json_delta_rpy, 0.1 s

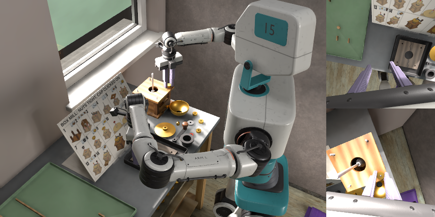R 463 -418 129, 0 0 -100, -73 -68 0, 24. L 450 139 198, 0 0 -100, 5 -100 0, 61. Base. Camera 140 1009 1215, 18 -74 -65, -97 -24 0

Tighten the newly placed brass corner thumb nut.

{"right": {"rotation": {"roll": 0.0, "pitch": 0.0, "yaw": -12.9}, "grip": 0.00}}
